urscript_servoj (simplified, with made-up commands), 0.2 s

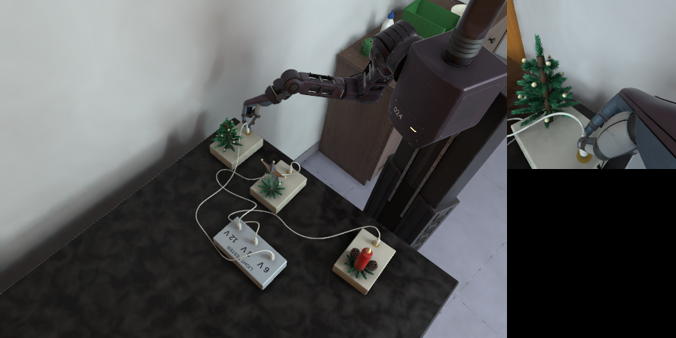R joints -19 19 31 115 38 -52 36, 398 -364 1081, 49 39 -78, 70 -71 8, 0, tips 13 31 105, 13 47 105, 6 36 57, -8 34 51, -18 33 46. Torso joints 926. Base. Camera 747 438 2071, -24 -52 -82, -91 42 0
servoj([-0.3385, 0.3318, 0.5452, 2.0154, 0.6569, -0.9016, 0.6333])
rq_move(255)
set_thumb([0.013, 0.031, 0.105])
set_index([0.013, 0.047, 0.105])
set_middle([0.006, 0.036, 0.057])
set_ring([-0.008, 0.034, 0.051])
set_little([-0.018, 0.033, 0.046])
set_torso([0.926])
set_base([0.000, 0.000, 0.0000])

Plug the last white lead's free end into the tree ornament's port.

servoj([-0.3425, 0.3286, 0.5440, 2.0094, 0.6591, -0.8916, 0.6267])
set_thumb([0.013, 0.036, 0.103])
set_index([0.014, 0.042, 0.104])
set_middle([0.005, 0.036, 0.057])
set_ring([-0.008, 0.035, 0.051])
set_little([-0.017, 0.033, 0.046])
